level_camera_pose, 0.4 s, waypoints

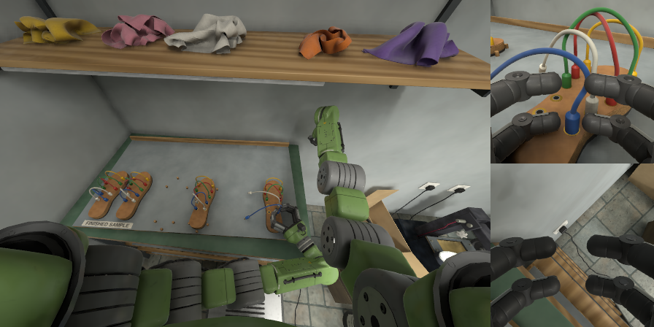R 402 621 617, 32 91 28, 66 0 -75, 22, tips 18 -19 131, 18 19 131, -18 18 131, -18 -18 131. L 136 667 284, -51 4 86, 86 0 51, 16, tips 18 16 130, 18 -16 130, -18 -17 130, -18 16 130. Base. Camera 730, 0 78 62, 100 0 0
R601655404532591528566500425022t500500500i500500500m500500500r500500500 L534667321449504586586500551016t500500500i500500500m500500500r500500500 B500500500

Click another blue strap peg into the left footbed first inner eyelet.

L534667321449503586586500551027t500508501i500497501m500498501r500502500
